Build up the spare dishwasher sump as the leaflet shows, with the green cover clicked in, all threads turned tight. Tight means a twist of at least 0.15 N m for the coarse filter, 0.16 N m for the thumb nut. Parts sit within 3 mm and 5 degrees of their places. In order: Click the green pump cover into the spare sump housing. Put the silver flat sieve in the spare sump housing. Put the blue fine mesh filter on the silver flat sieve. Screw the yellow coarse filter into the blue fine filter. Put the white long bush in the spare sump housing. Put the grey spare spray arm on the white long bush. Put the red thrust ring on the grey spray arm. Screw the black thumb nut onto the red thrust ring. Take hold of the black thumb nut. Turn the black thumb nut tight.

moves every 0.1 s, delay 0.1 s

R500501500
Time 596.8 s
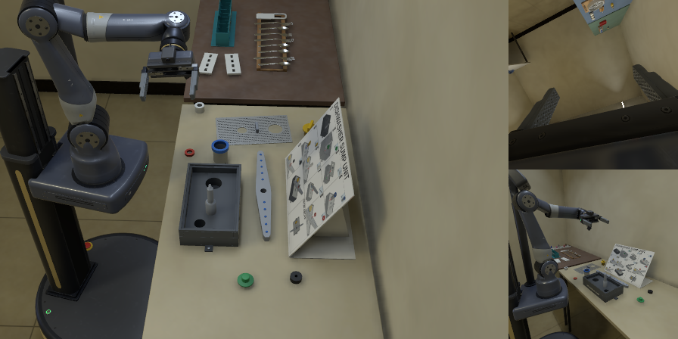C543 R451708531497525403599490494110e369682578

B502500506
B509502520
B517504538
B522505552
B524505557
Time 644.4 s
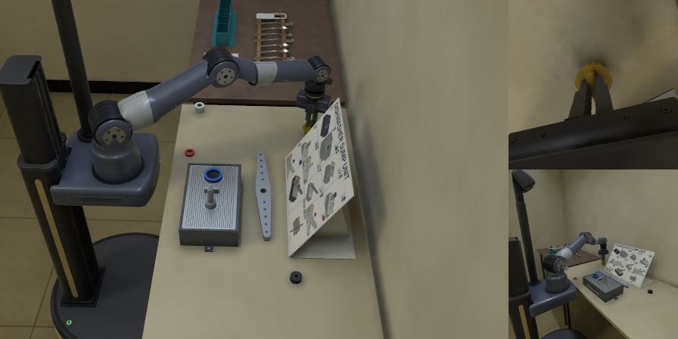C543 R555820643500600500594500466009e478742614

R479460482500492500500
R469462474500490500500
R462470468500488500500
R458476464500486500500
R457482463500485501500
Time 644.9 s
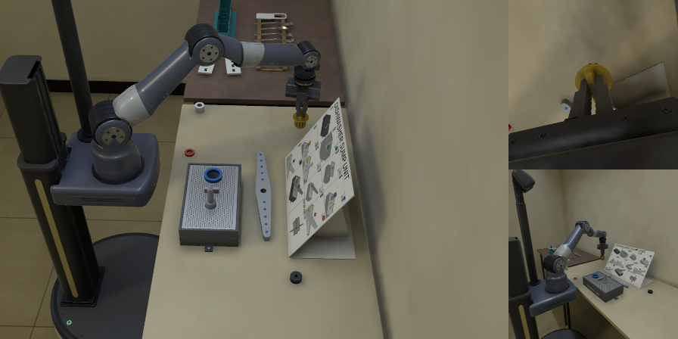C543 R545802634500600500598500479009e465716607

R455486462500484501500
R454489461500483501500
R454492461500483501500
R454494461499483501500
R454494461499483500500
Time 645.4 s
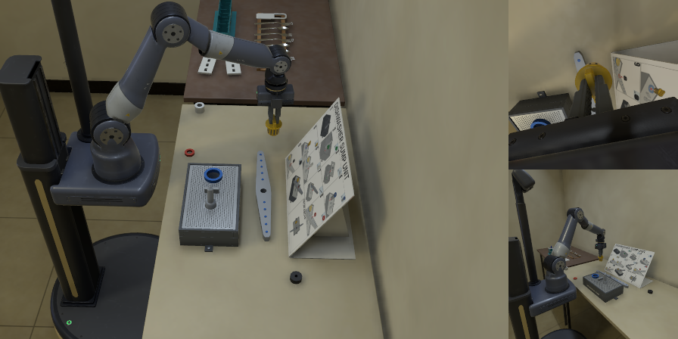C543 R519792611500600501599500513009e445695594

R454495461500483500500
R455497461500484501500
R455498461499485501500
R454500461499486500500
R456504462500488500500
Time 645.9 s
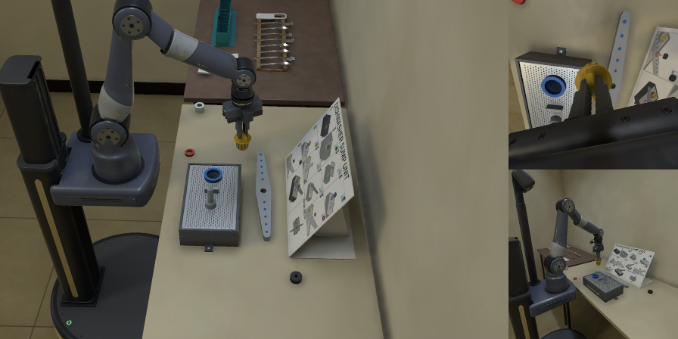C543 R494789590500600500590500543009e422685585

R460510466500490501500
R466516472499492501500
R480520483499495500500
R492520493500497500500
R499514498
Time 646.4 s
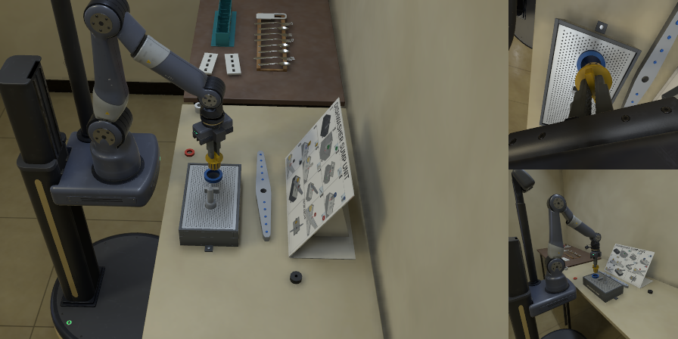C543 R475795573501600500582500558009e410682582

hold
hold
hold
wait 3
R501501500
hold
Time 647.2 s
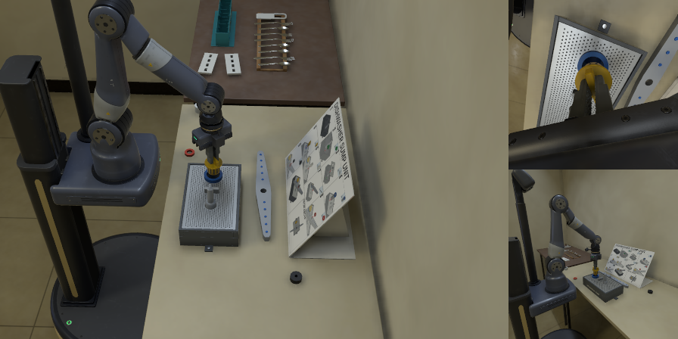C543 R475798573500600500581500559009e412682581

hold
hold
R499502500
R498504501
R498505501
R499505501
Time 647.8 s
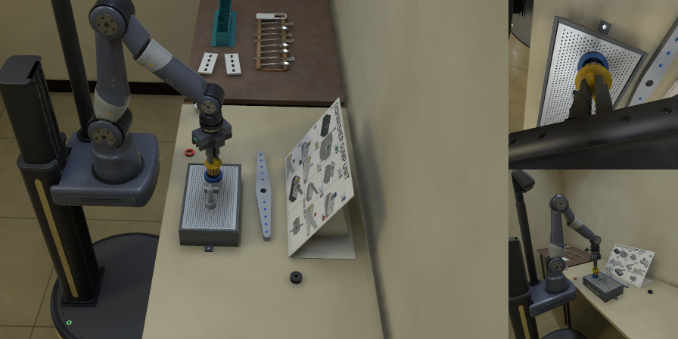C543 R475799573500600500581500559009e413682581

R500506500
R500506500
R500506500
R500506500
R500506500
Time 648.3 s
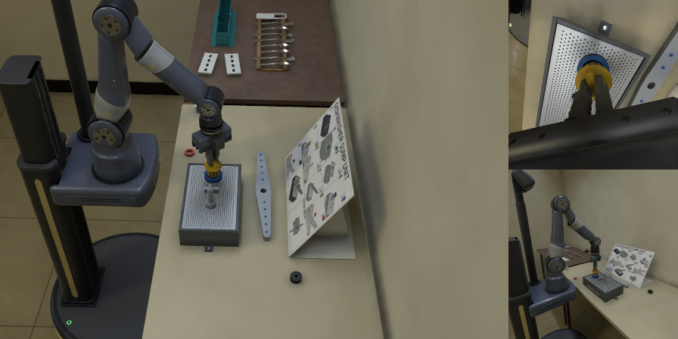C543 R475802573500600500581500559009e415683581

R500506500
R499506500
R499506500
R500506500
R500506500
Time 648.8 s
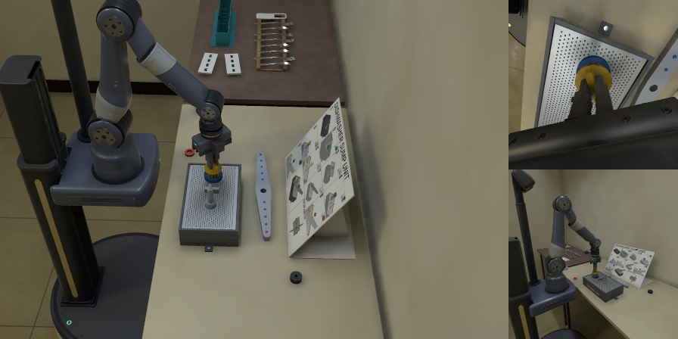C543 R474805574500600500581500559009e417683581

R500506499
R500506499
R500506500
R500506500
R500506500
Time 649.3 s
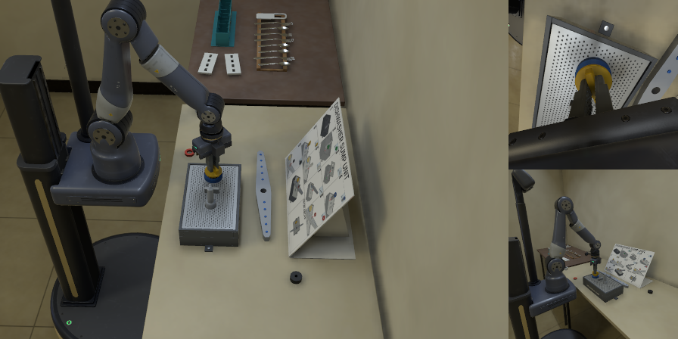C543 R475808573500600500581500559009e420684581

R500506500
R500505500
hold
hold
R500501500500523500507
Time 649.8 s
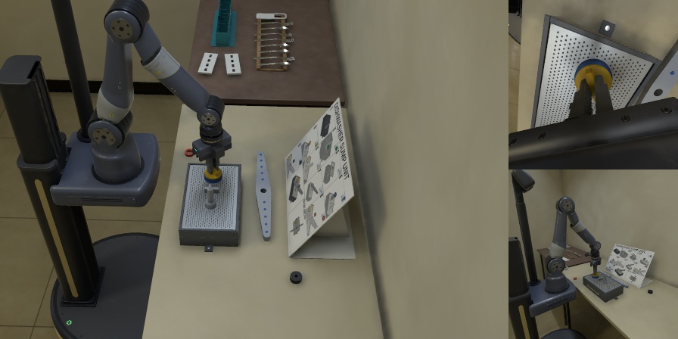C543 R474810573500600500581500559009e422685580

R500501500500546500500
R500501500500554500500
R500501500500555500500
R499501500500555500500
R499501500500555500500
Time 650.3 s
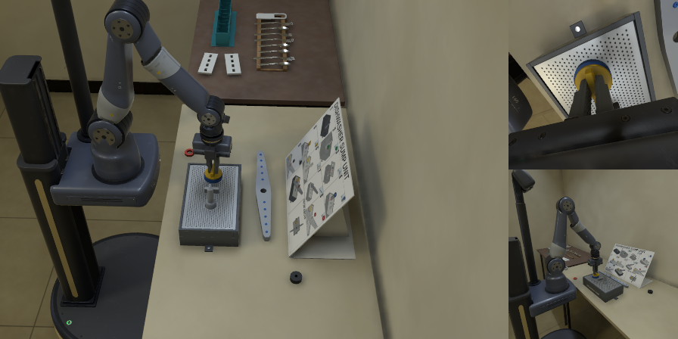C543 R475810573500600500597500477010e422685580

R499501500500555500500
R498501500500554501500
R498501501500555501500
R498501501501555500500
R498501501501555500500
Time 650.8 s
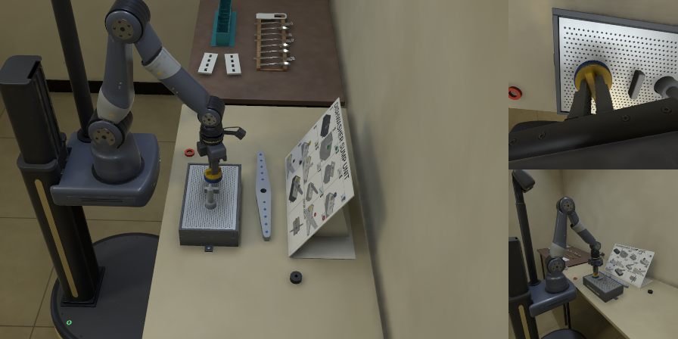C543 R475810573501600500529500404010e422685580

R498501501501555501500
R497501502501555501500
R498501502501555501500
R498501502501555501500
R498501503501554501500
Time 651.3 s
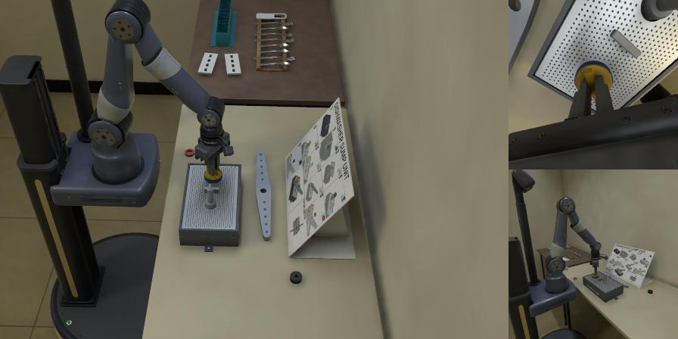C543 R475810573501600500432500426010e423685580

R498501503501555500500
R498501503501555500500
R499501503501555500500
R499501504501555500500
R499501504501555500500
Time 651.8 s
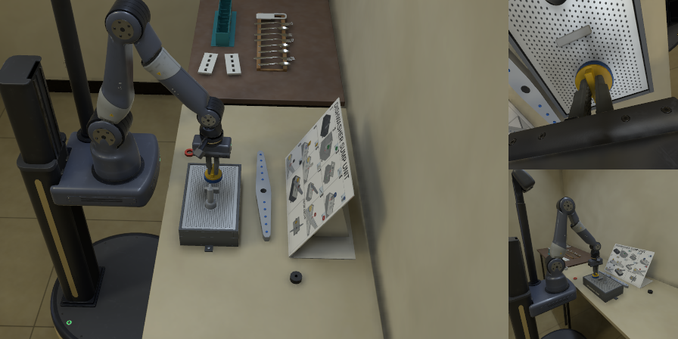C543 R475811572501600499401501510010e423685580

R500501504501552500500
R500501503501541500500
R500501503501530500500
R501501503501524500500
R501501503501521500500
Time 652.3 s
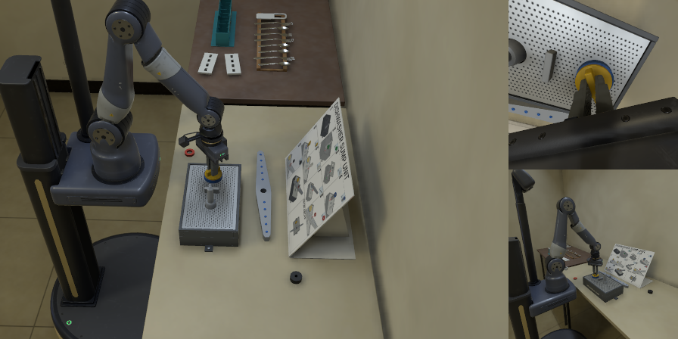C543 R474811573500600499446500584010e423685580

R501501503501513500500
R501501503501506500507
hold
hold
hold
hold
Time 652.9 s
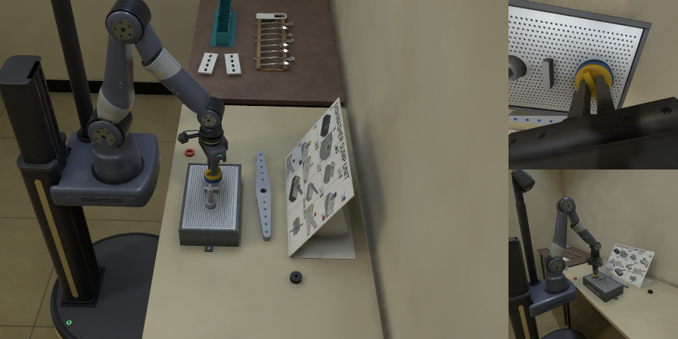C543 R474811573500600500459500591012e423685580

R500501500500500500500
hold
hold
hold
R500501500500500500500
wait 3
R500501500500501500519
hold
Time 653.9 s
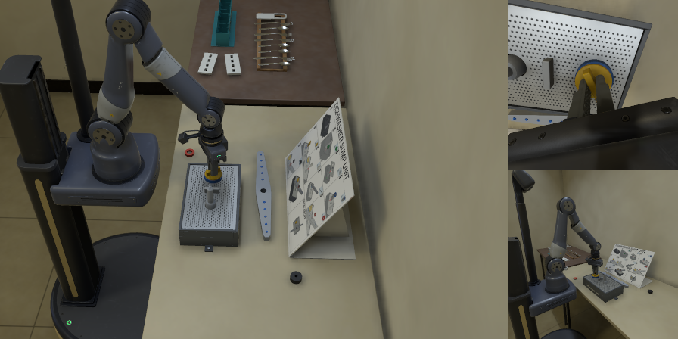C543 R474811573500600500458500591012e423685580

hold
hold
hold
hold
R500490501500497500500
R499478504500492500500
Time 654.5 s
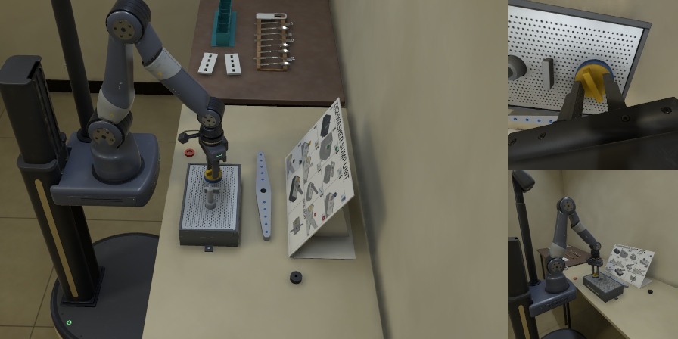C543 R474811573500600500459500591031e423685580

R497469510500481501500
R496467517499471502500
R494474525498465503500
R493483531497461503500
R492490533497460502500
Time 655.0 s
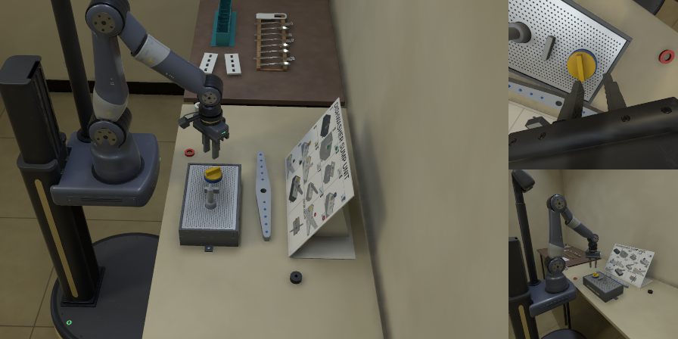C543 R473795580498600497426500567031e409682583

R492495532496460502503
R494499530496460501500
R495502530497460501504
R495503529497460500500
R495504529497460499504
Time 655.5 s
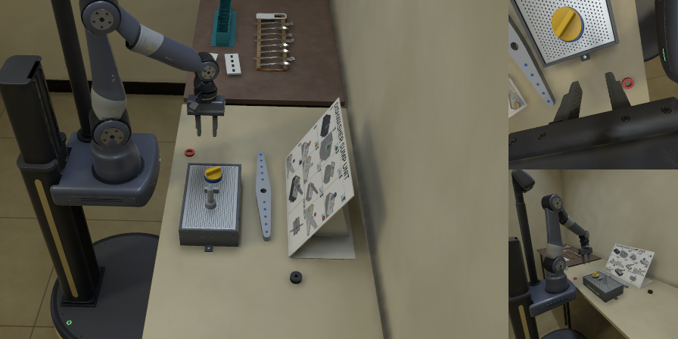C543 R469792597500599489400501504037e405681586

R495505528497460499500
R496505528497460498503
R496506528497459497500
R496506528498460497504
R496507529498460497500
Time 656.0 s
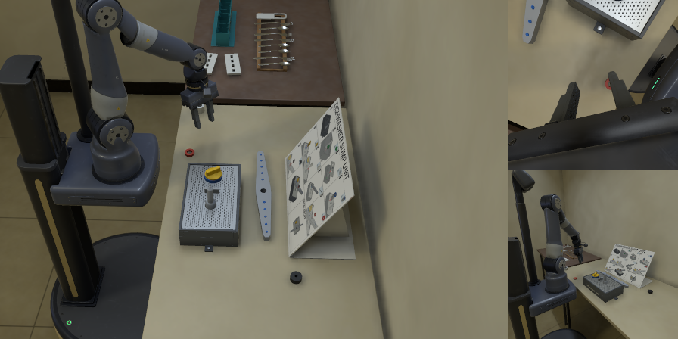C543 R466794615515598486432500427045e403681587

R496507530499460497504
R496507530500460497500
R496507529500461496504
R495507530500461496500
R495507530501462497503
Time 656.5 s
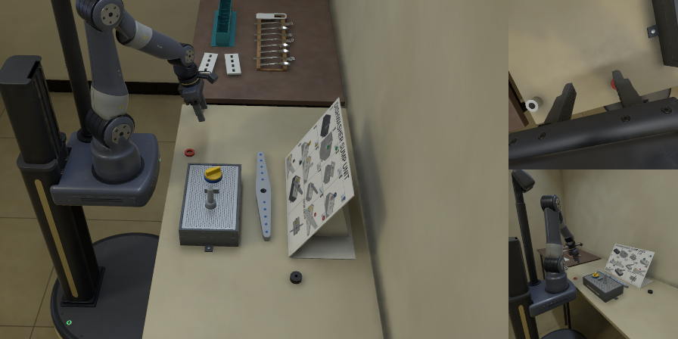C543 R464798631527596500501500400057e404682590

R494508530502463497500
R494508530502465497500
R494509529502467497500
R494509528503468498500
R493509527503470498500
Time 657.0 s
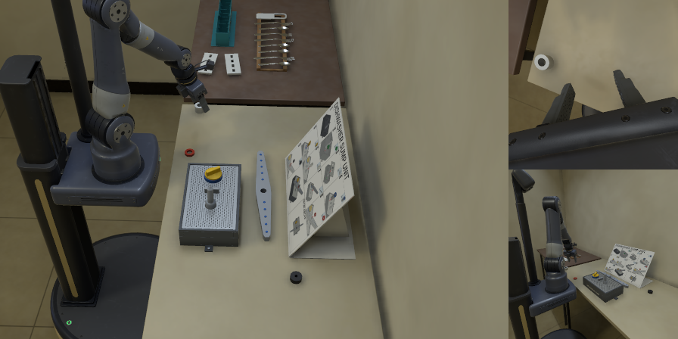C543 R461802648526594521564500424060e408682595

R493509527502471498500
R493511528502472499500
R494513528503473499500
R494515527503475499500
R494516524502478499500
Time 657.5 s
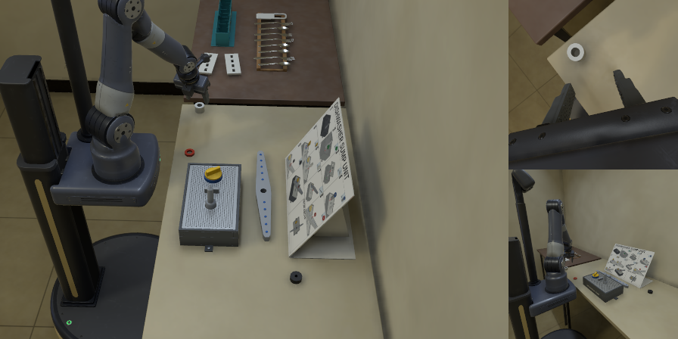C543 R457807664513592536595500468060e416685604

R496516517502485500500
R499515510502491500500
R500509504501495500500
R500503501
hold
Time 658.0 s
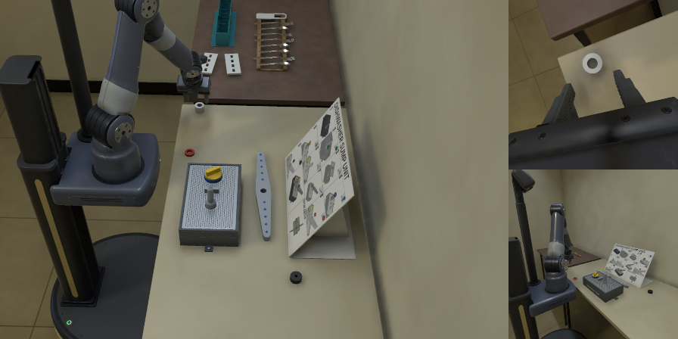C543 R456815672503591541600500493060e423690613

hold
R501506504
R502513509
R502520514
R502524515
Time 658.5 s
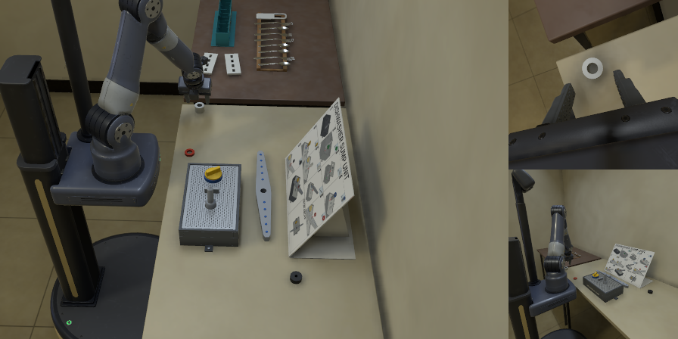C543 R456819675503591541600500493060e425692616

R503524514
R502521511
R501516507
R500510503
R500504501
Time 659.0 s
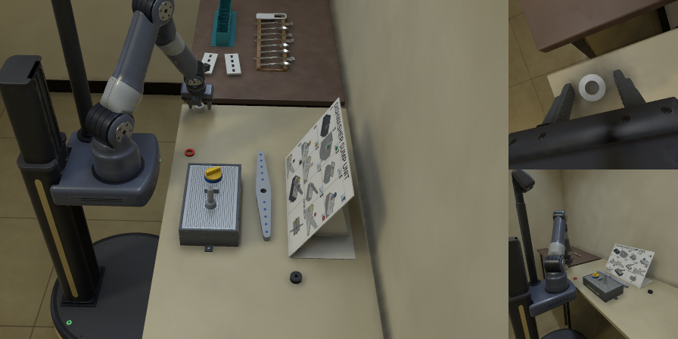C543 R457830681503591541600500493060e431700627

hold
hold
R500501500500500500460
R500501500500500500460
R499501499500500500460
R499501499500500500460
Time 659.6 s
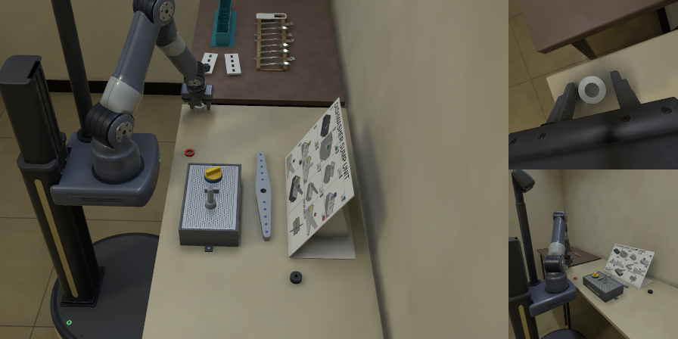C543 R457830682503591541600500493047e432700628

R500500499500500500462
hold
hold
hold
R500491499500501500500
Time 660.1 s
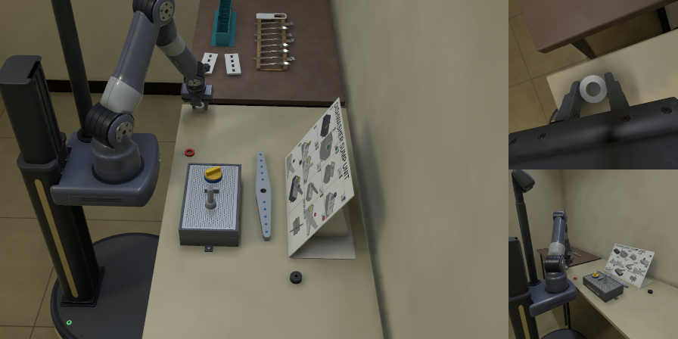C543 R457830681503591541600500493035e432700628

R500480497500503500500
R501469488500507500500
R503463478500511500500
R505464465500514500500
R506468456500517500500
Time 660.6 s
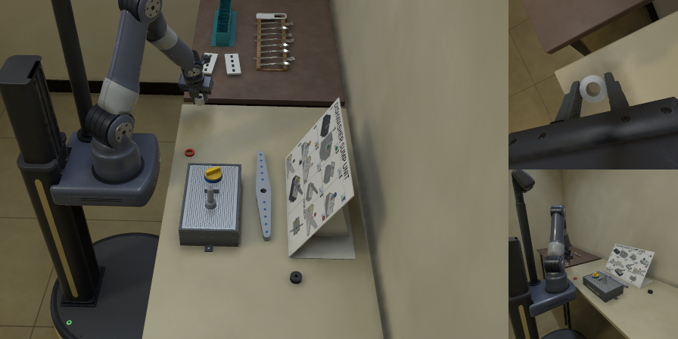C543 R458817677507591540598500483035e424692617

R507473451500519500500
R508478448499520500500
R508482446499522500500
R508484445499523500500
R508486445500524500500
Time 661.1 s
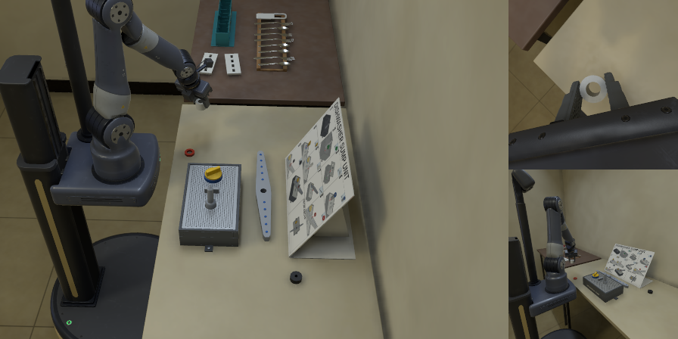C543 R462801647522591534584500445035e409682593

R508487444500525500500
R508489444499525500500
R509489444499526500500
R508490443499526500500
R508491443499526500500
